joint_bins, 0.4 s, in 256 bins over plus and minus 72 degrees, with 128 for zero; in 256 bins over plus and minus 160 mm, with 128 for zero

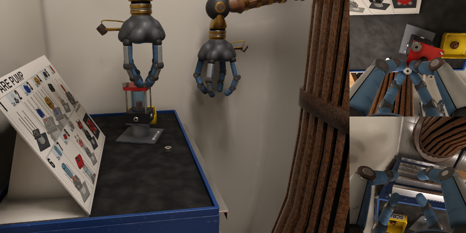R joints -9 -44 15 121 10 -78 -61, 200 -330 103, 0 0 -100, 54 84 0, 62, tips 0 -40 179, 41 0 179, -1 41 178, -40 0 179. L joints 0 70 -122 91 67 -60 -124, 462 -143 189, 1 0 -100, 69 -72 0, 17, tips 0 18 178, 18 0 179, 0 -19 179, -19 0 179. Torso joints 845. Base. Camera 490 803 382, -11 -94 -31, -99 13 -2

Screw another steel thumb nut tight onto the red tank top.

128 128 128 128 128 128 128 81 128 128 128 128 128 128 128 128 128 128 128 128 134 119 138 129 121 117 198 33 128 131 128 132 128 128 128 124 128 124 128 128 128 128 128 128
